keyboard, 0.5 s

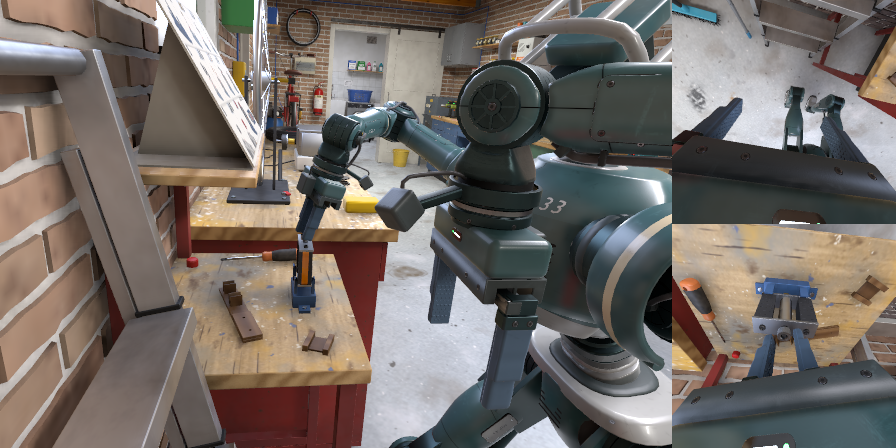R -44 291 815, -29 96 -3, 42 10 -90, 27. L 129 217 327, 0 100 0, -13 0 99, 110. Base. Camera 444, 2 32 95, 100 -6 0

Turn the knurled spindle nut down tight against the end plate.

R> f5 i6 q34 l14
